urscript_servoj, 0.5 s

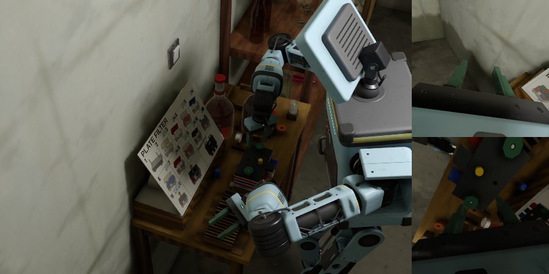R joints 78 53 -86 134 -111 89 -39, 309 -202 171, 4 1 -100, 87 49 4, 60. L joints 93 29 -124 122 15 -112 -46, 450 220 190, 80 47 -38, 50 -86 0, 50. Torso joints 510. Base. Camera 447 1156 1544, 3 -71 -71, -100 -4 0
servoj([1.3533, 0.9295, -1.4945, 2.3344, -1.9346, 1.5481, -0.6841]) # right
rq_move(117) # right
servoj([1.6191, 0.5012, -2.1624, 2.1272, 0.2603, -1.9576, -0.7999]) # left
rq_move(138) # left
set_torso([0.510])
set_base([0.000, 0.000, 0.0000])

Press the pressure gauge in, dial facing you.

servoj([1.3578, 1.0636, -1.5735, 2.3323, -2.1413, 1.5019, -1.1039]) # right
set_base([0.000, 0.000, 0.0004])
